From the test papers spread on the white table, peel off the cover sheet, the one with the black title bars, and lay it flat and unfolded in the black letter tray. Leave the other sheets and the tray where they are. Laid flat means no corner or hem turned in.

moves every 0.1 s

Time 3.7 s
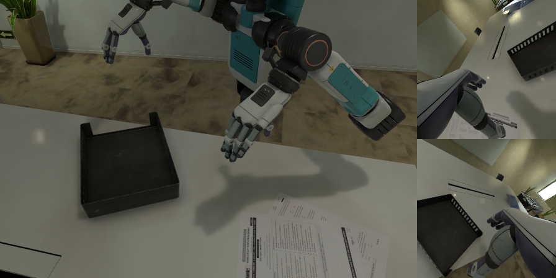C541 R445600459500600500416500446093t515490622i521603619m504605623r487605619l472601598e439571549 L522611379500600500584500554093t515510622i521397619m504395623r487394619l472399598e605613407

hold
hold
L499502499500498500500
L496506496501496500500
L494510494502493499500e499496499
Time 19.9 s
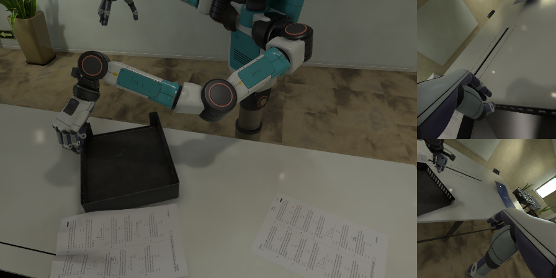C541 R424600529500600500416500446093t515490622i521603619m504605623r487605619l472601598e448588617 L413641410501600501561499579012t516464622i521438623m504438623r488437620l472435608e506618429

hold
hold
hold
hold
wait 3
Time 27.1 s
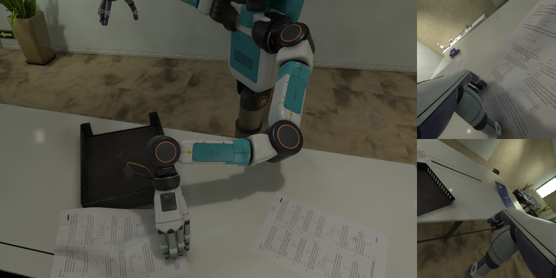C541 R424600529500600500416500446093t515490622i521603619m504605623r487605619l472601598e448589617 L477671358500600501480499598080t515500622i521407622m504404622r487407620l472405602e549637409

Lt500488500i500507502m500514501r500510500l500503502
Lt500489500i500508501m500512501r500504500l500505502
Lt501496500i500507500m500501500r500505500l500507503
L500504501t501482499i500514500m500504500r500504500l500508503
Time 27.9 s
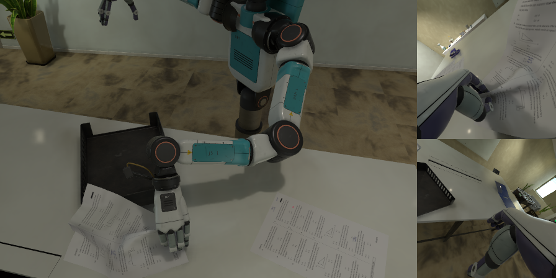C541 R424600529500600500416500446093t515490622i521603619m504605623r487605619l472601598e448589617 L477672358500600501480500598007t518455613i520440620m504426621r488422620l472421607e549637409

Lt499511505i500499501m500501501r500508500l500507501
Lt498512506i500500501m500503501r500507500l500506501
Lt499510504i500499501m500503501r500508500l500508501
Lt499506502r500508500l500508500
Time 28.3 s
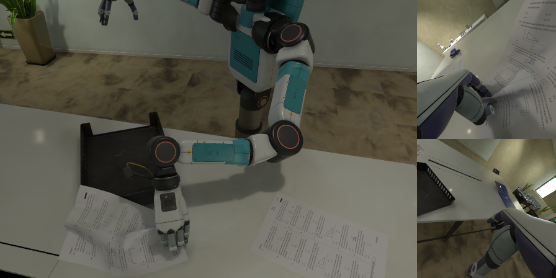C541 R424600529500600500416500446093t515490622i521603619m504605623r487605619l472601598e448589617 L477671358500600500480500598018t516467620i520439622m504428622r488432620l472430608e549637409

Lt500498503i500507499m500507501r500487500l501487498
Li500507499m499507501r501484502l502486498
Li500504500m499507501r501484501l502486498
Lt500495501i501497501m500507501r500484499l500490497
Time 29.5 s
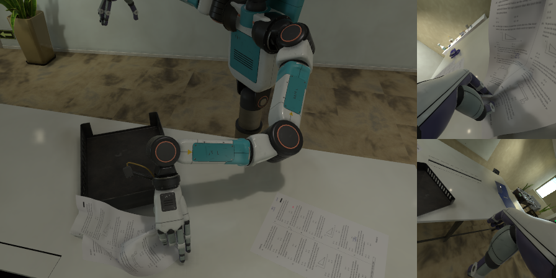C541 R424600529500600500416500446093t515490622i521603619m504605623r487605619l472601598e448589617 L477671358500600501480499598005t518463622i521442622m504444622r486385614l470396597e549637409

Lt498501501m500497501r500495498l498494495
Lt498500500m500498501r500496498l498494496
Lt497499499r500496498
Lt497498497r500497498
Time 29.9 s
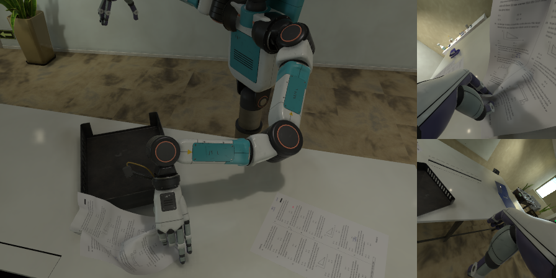C541 R424600529500600500416500446093t515490622i521603619m504605623r487605619l472601598e448589617 L477671358500600501480499598006t516463621i521441622m504443622r486380612l468390593e549637409

Lt498497497
Lt499500500
Lt500501502m499496501
Lm499495502
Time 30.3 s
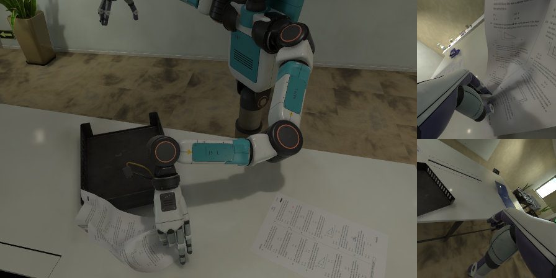C541 R424600529500600500416500446093t515490622i521603619m504605623r487605619l472601598e448589617 L477671358500600501480499598006t516463621i521441622m504443622r486379611l468390592e549637409

Lt501501501m499493502
Lt501500501m499492503
Lt501498499
Lt501496497m500493503
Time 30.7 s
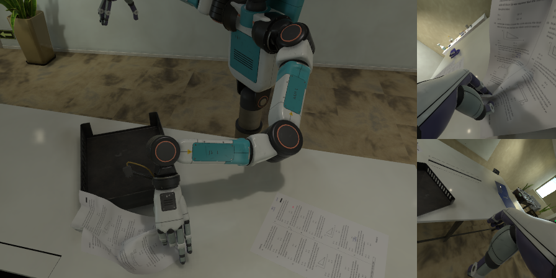C541 R424600529500600500416500446093t515490622i521603619m504605623r487605619l472601598e448589617 L477671358500600501480499598006t516462621i521441622m503441623r486379611l468390592e549637409

Lt501498498m501494503
Lt500501501m501495503
Lt500503502m501496503
hold
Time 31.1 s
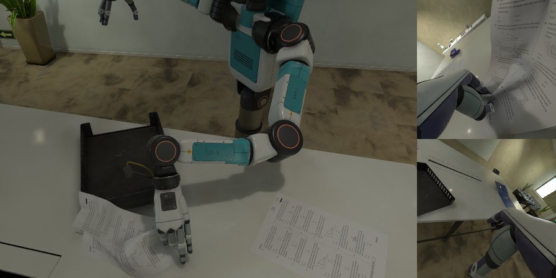C541 R424600529500600500416500446093t515490622i521603619m504605623r487605619l472601598e448589617 L477671358500600501480500598007t517463621i521441622m505441624r486379611l468390592e549637409

Lm500496502
Lm499496501
Lm498496500
hold
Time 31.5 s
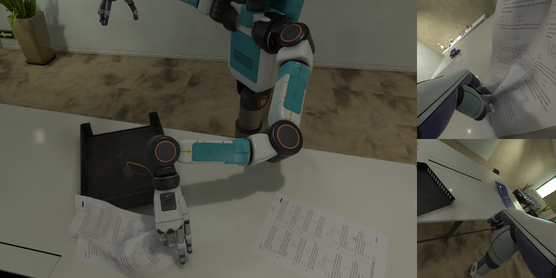C541 R424600529500600500416500446093t515490622i521603619m504605623r487605619l472601598e448589617 L477671358500600501480499598008t517464621i521441622m504441623r486379611l468390592e549637409

Lm498495500
Lt500499500m499496500
Lm501497501
Lm502499502
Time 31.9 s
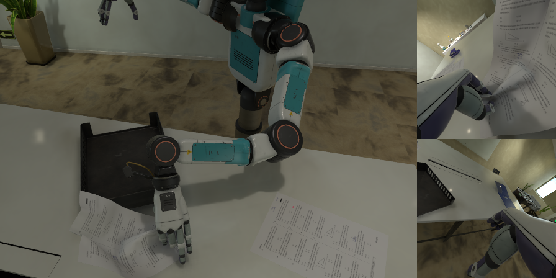C541 R424600529500600500416500446093t515490622i521603619m504605623r487605619l472601598e448589617 L476671358500600501480499598008t517463621i521441622m503439622r486379611l468390592e549637409

Lt500499500m502502502
Lm502505501
hold
Lm500501500
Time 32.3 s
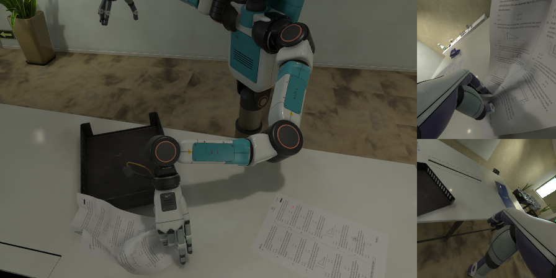C541 R424600529500600500416500446093t515490622i521603619m504605623r487605619l472601598e448589617 L477671358500600501480500598005t517463621i521441622m505444623r486379611l468390592e549637409

Lm499498500
hold
Lm499498500
hold
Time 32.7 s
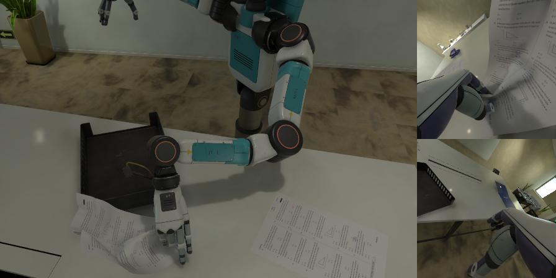C541 R424600529500600500416500446093t515490622i521603619m504605623r487605619l472601598e448589617 L477671358500600501480499598005t517462621i521441622m504443622r486379611l468390592e549637409

hold
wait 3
Lt500499500
hold
L500499500
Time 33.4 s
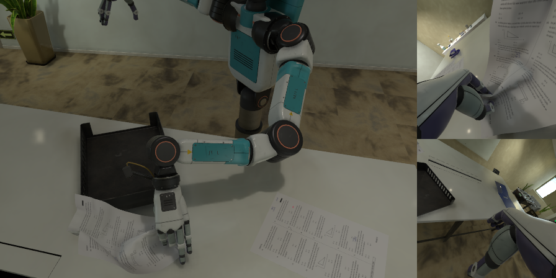C541 R424600529500600500416500446093t515490622i521603619m504605623r487605619l472601598e448589617 L477671358500600501480499598005t517462621i521441622m504442622r486379611l468390592e549637409

L501497500
L501494500
L502488501
L501482501
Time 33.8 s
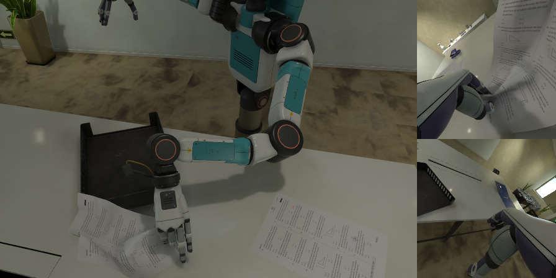C541 R424600529500600500416500446093t515490622i521603619m504605623r487605619l472601598e448589617 L477669358500600501480499598005t517462621i521441622m504441623r486379611l468390592e549636408

L502479500501500500500
L503476500
L504473499
L506469499
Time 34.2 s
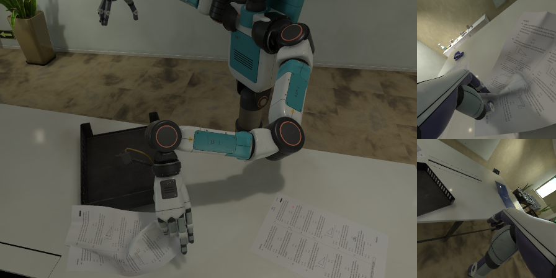C541 R424600529500600500416500446093t515490622i521603619m504605623r487605619l472601598e448589617 L478659358500600502480498598005t517461621i521441622m504441623r486379611l468390592e549633407

L508466499
L509465499
L509465499
L508466498e502484495
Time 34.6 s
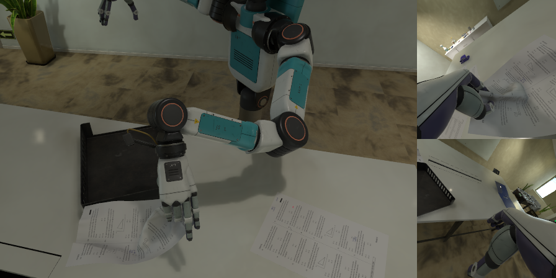C541 R424600529500600500416500446093t515490622i521603619m504605623r487605619l472601598e448589617 L482644357500600502480498598005t517461621i521441622m504441623r486379611l468390592e550627404

L508468498e502483495
L507472499
L506475499
L505479499e503485496
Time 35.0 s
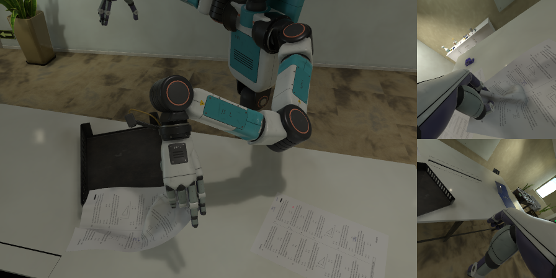C541 R424600529500600500416500446093t515490622i521603619m504605623r487605619l472601598e448589617 L485631357500600502480498598005t517461621i521441622m504441623r486379611l468390592e550620403

L505482499e507482495
L505486499e506485496
hold
hold
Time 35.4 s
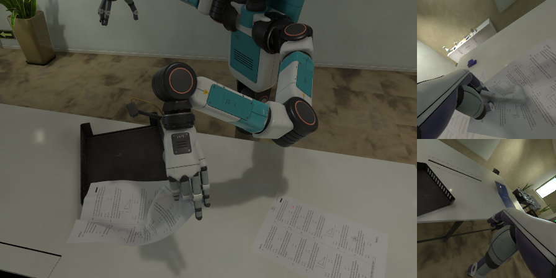C541 R424600529500600500416500446093t515490622i521603619m504605623r487605619l472601598e448589617 L486625356500600502480498598005t517461621i521441622m504441623r486379611l468390592e552615401

hold
hold
hold
hold
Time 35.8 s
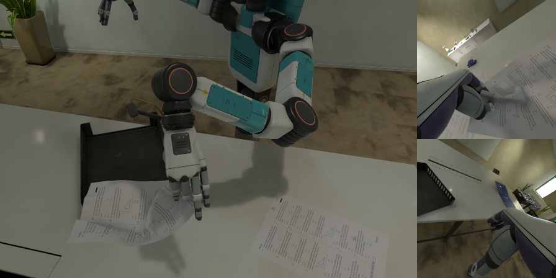C541 R424600529500600500416500446093t515490622i521603619m504605623r487605619l472601598e448589617 L486626356500600502480498598005t517461621i521441622m504441623r486379611l468390592e552615401

hold
hold
hold
hold
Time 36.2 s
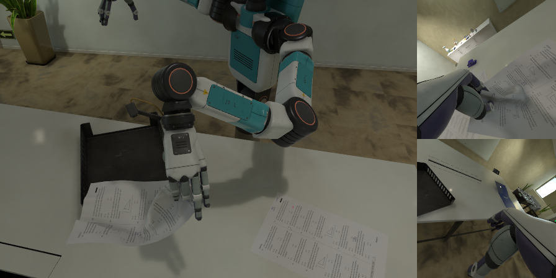C541 R424600529500600500416500446093t515490622i521603619m504605623r487605619l472601598e448589617 L486626356500600502480498598005t517461621i521441622m504441623r486379611l468390592e552615401

hold
hold
hold
L498494503500502501500
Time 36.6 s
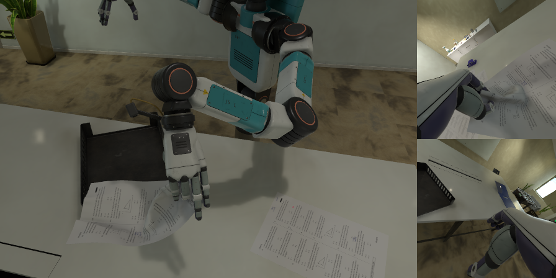C541 R424600529500600500416500446093t515490622i521603619m504605623r487605619l472601598e448589617 L486625356500600502480498598005t517461621i521441622m504441623r486379611l468390592e552615401

L496489505500505501500
L494486507500507500500
L492484509500509500500
L490484511500511501500
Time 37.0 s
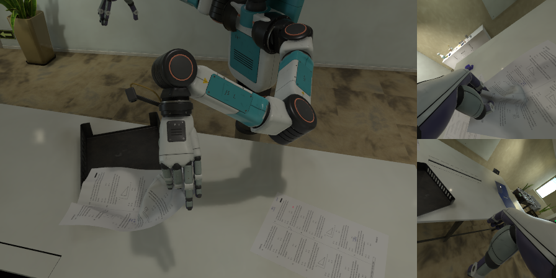C541 R424600529500600500416500446093t515490622i521603619m504605623r487605619l472601598e448589617 L483619360500600502492498600005t517461621i521441622m504441623r486379611l468390592e551613401

L488485513500512501500
L485489517500514500500
L483492520500515500500
L482494521500515500500
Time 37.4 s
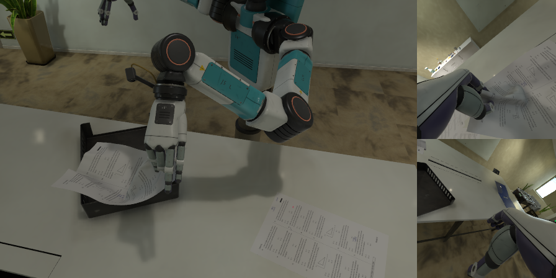C541 R424600529500600500416500446093t515490622i521603619m504605623r487605619l472601598e448589617 L476615367500600502513498599005t517461621i521441622m504441623r486379611l468390592e548612401

L481496521500516501500
L481498522500516501500
L481499523500516500500e496499501
L481499523500515500500e493500502
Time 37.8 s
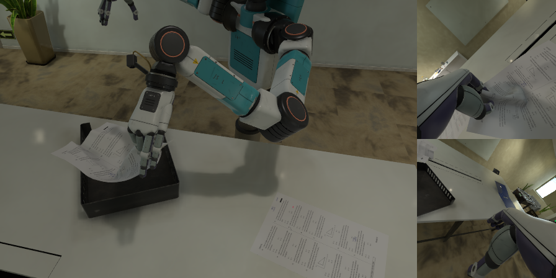C541 R424600529500600500416500446093t515490622i521603619m504605623r487605619l472601598e448589617 L468614377500600502537498593005t517461621i521441622m504441623r486379611l468390592e546612402

L481499522500515500500e492503503
L481500522501516500500e492503503
L481500523501516500500e492502503
L481499523500516501500
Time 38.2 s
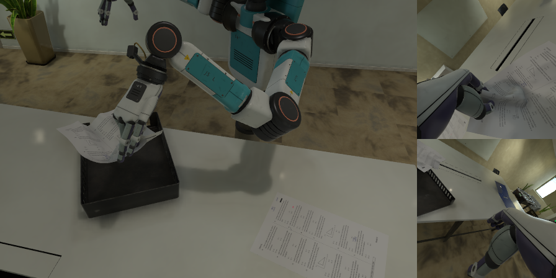C541 R424600529500600500416500446093t515490622i521603619m504605623r487605619l472601598e448589617 L459614387501600502558498581005t517461621i521441622m504441623r486379611l468390592e542613404

L481499523500516501500
L481500522500515500500
L481502522500515500500
L482504522500516500500
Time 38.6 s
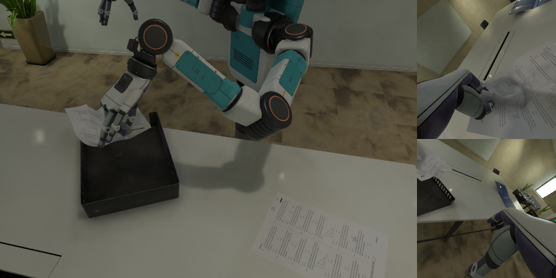C541 R424600529500600500416500446093t515490622i521603619m504605623r487605619l472601598e448589617 L451615397501600502576498566005t517461621i521441622m504441623r486379611l468390592e537614406

L483507522500516500500
L485511520500515501500
L487516519501514501500
L491521515501513500500
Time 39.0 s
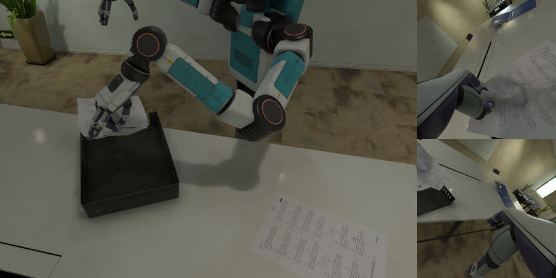C541 R424600529500600500416500446093t515490622i521603619m504605623r487605619l472601598e448589617 L445621406501600502588498547005t517461621i521441622m504441623r486379611l468390592e534617408

L495524512500511500500
L498524509500508500500
L499520507500507500500
L499516505500505501500
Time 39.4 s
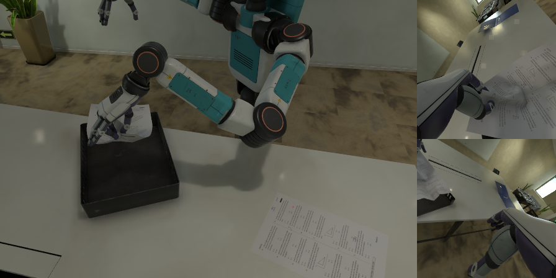C541 R424600529500600500416500446093t515490622i521603619m504605623r487605619l472601598e448589617 L443631410502600501594498535005t517461621i521441622m504441623r486379611l468390592e536623408

L499512504500504500500
L500506502
hold
hold
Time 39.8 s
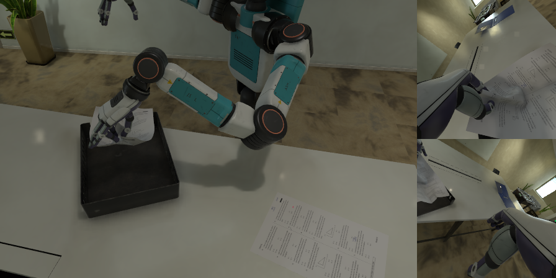C541 R424600529500600500416500446093t515490622i521603619m504605623r487605619l472601598e448589617 L443633410502600501594498533005t517462621i521441622m504441623r486379611l468390592e537625408

L500499500
hold
hold
hold
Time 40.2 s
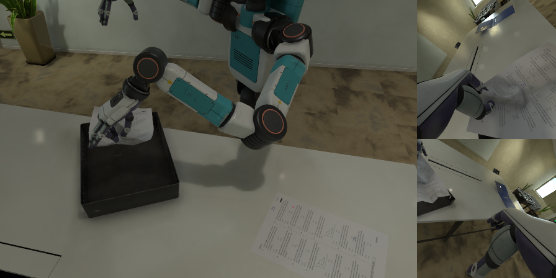C541 R424600529500600500416500446093t515490622i521603619m504605623r487605619l472601598e448589617 L443633410502600501594498533005t517462621i521441622m504441623r486379611l468390592e536625408

hold
hold
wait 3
L500506500
L500512500
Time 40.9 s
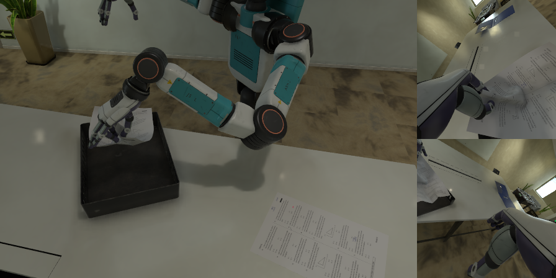C541 R424600529500600500416500446093t515490622i521603619m504605623r487605619l472601598e448589617 L443634410502600501594498533005t517461621i521441622m504441623r486379611l468390592e537625408

L500517499e507506499
L501520499500499500500
L501524498
L501526497500499501500
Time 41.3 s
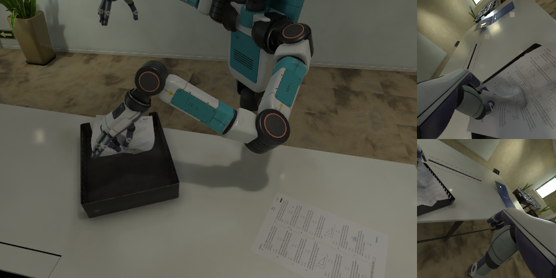C541 R424600529500600500416500446093t515490622i521603619m504605623r487605619l472601598e448589617 L443643410502600501594498534005t517461621i521441622m504441623r486379611l468390592e539629408

L502528493
L503528489
L504527486
L505526485
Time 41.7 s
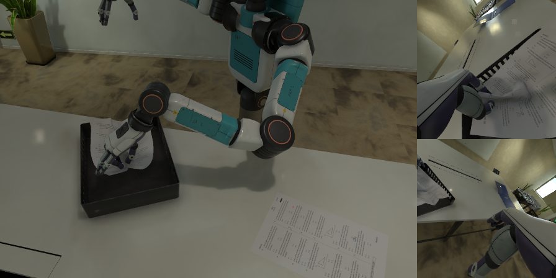C541 R424600529500600500416500446093t515490622i521603619m504605623r487605619l472601598e448589617 L444655405501600501594498534005t517461621i521441622m504441623r486379611l468390592e544634409

L505523487
L504521489
L503518493
L502516496499500500500
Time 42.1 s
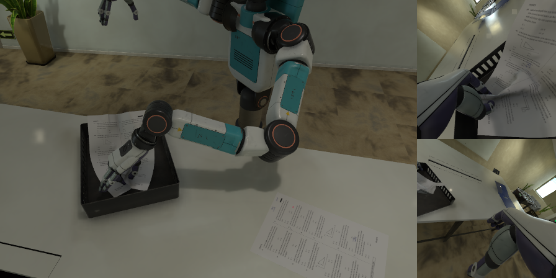C541 R424600529500600500416500446093t515490622i521603619m504605623r487605619l472601598e448589617 L445665400501600501594498534005t517461621i521441622m504441623r486379611l468390592e547638409

L501513497
L501509498
L501505499
hold
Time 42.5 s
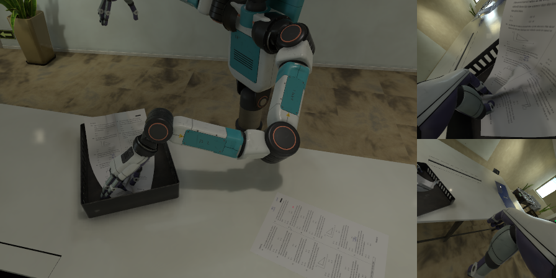C541 R424600529500600500416500446093t515490622i521603619m504605623r487605619l472601598e448589617 L446669399501600500594499534005t517461621i521441622m504441623r486379611l468390592e548639410

hold
hold
hold
hold
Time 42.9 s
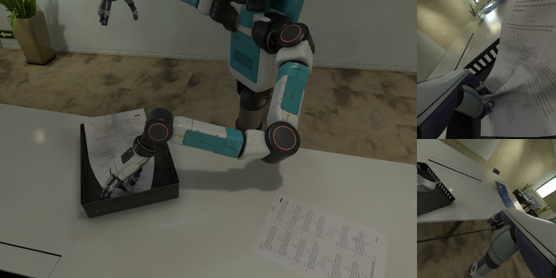C541 R424600529500600500416500446093t515490622i521603619m504605623r487605619l472601598e448589617 L446669399501600500594499534005t517461621i521441622m504441623r486379611l468390592e548639410

hold
hold
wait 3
L500500500
L500502500
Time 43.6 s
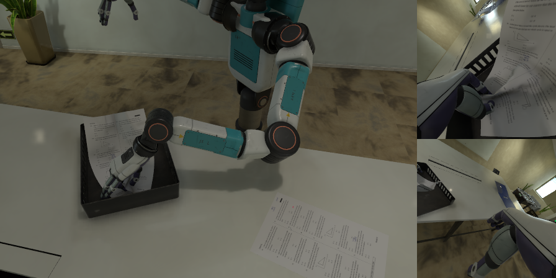C541 R424600529500600500416500446093t515490622i521603619m504605623r487605619l472601598e448589617 L446669399501600500594499534005t517461621i521441622m504441623r486379611l468390592e548639410

L500503501
L501504501
L501503500
L501503500
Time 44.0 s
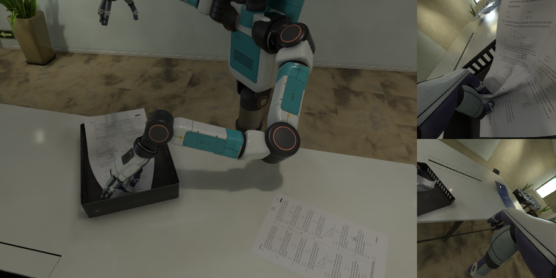C541 R424600529500600500416500446093t515490622i521603619m504605623r487605619l472601598e448589617 L446670399501600500594499534005t517461621i521441622m504441623r486379611l468390592e549640410

L500505500
L500500500
hold
hold
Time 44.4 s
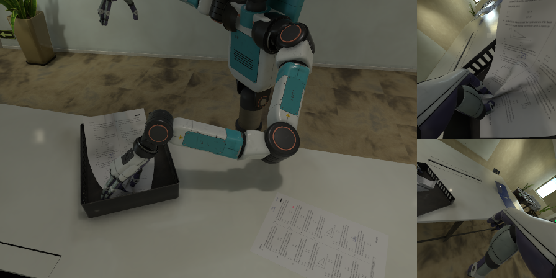C541 R424600529500600500416500446093t515490622i521603619m504605623r487605619l472601598e448589617 L446670399501600500594499534005t517461621i521441622m504441623r486379611l468390592e548640410

hold
hold
hold
hold
hold
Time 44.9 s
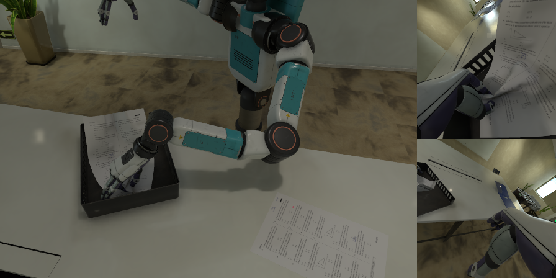C541 R424600529500600500416500446093t515490622i521603619m504605623r487605619l472601598e448589617 L446670399501600500594499534005t517461621i521441622m504441623r486379611l468390592e548640410

Lt498506501i500497501m500497500r500509506l500505504
L501501500t498511501i500494501m500492500r501549511l504535515
Lt498515501i500491501m500487500r501545508l505538515
L501502500t498518500i500489501m500484500r501529502l504525508
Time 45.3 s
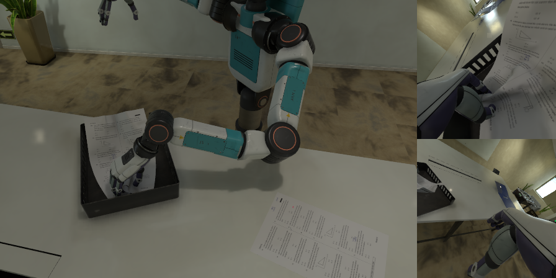C541 R424600529500600500416500446093t515490622i521603619m504605623r487605619l472601598e448589617 L446670399501600500594499534024t515472622i521434623m504432623r487421622l471422607e549640410

L500503500t499519499i500486500m500483499r501504498l502504501
Lt499520499i499484499m500482499r501497498l501494499
Lt500519498i499482497m501483498r501494499l500491498
L501503500t501509500i499481497m500492500r500492499l500491498
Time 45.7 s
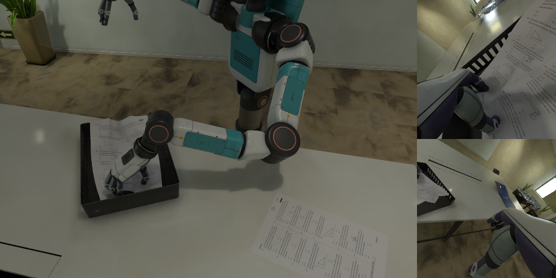C541 R424600529500600500416500446093t515490622i521603619m504605623r487605619l472601598e448589617 L446671399501600500594499534067t514495620i521415622m504410621r488418620l472417606e549640410

Lt501505501i500483498m500495501r500490500l500492498
L501502500t501506501i500486498m500495502r500489500l500492497
L501503500t501511500i500493499m500491501r500489500l500492497
L501504500t501515500m500487501r500492500l500492497
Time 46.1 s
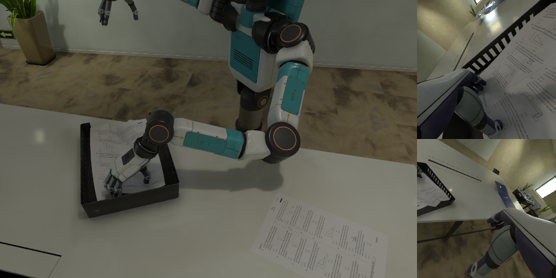C541 R424600529500600500416500446093t515490622i521603619m504605623r487605619l472601598e448589617 L446671399501600500594499534086t515503622i521399620m504405623r488405620l472407603e549640410

Lt500513499i501498499m500483499r500491500l500492496
Lt500511499i501497499m500484499l500493496
L500504500t500502500m500489498r500496500
Lm500494499
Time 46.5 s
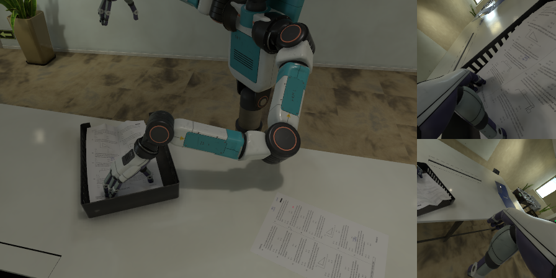C541 R424600529500600500416500446093t515490622i521603619m504605623r487605619l472601598e448589617 L446671399501600500594499534093t515513621i521397619m504389622r488398620l472399599e549640410

Lt500497501m500497500r500498500
Lm499499500r500498500
L500504500t500497501m499501500r500498500
Lm499502500
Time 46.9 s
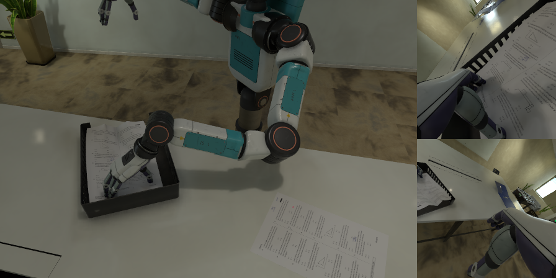C541 R424600529500600500416500446093t515490622i521603619m504605623r487605619l472601598e448589617 L446671399501600500594499534093t515512622i521396619m504389622r487395620l472399599e549640410

Lt500497501m500503501r500499500
L501503500t500496501m500504501
Lt500495501m500505501
Lm500506501
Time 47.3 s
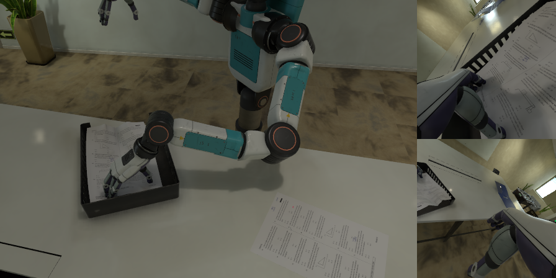C541 R424600529500600500416500446093t515490622i521603619m504605623r487605619l472601598e448589617 L446671399501600500594499534093t515511622i521396619m504390622r487394620l472399599e549640410

Lm500506501
Lt500496501m500506501
Lm500506501
Lt501496501m500506502
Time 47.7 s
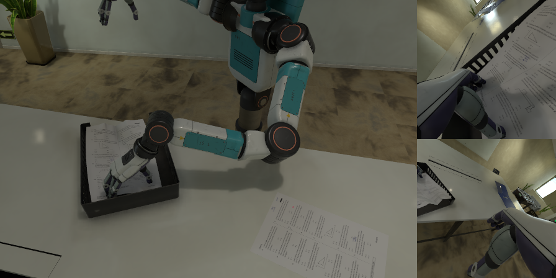C541 R424600529500600500416500446093t515490622i521603619m504605623r487605619l472601598e448589617 L446671399501600500594499534093t515510622i521396619m504393622r487394620l472399599e549640410

Lm500506502
hold
Lm500506501
hold
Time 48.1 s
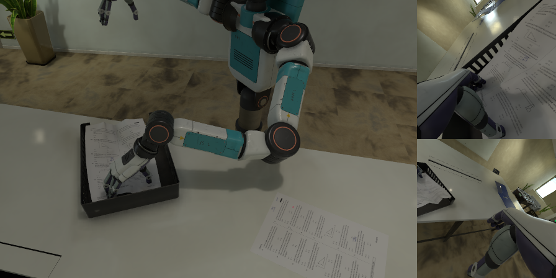C541 R424600529500600500416500446093t515490622i521603619m504605623r487605619l472601598e448589617 L446671399500600500594500534093t515509622i521396619m504394623r487394620l472399599e549640410

L503504500
L505504500t501498500
L507503500
L509503500
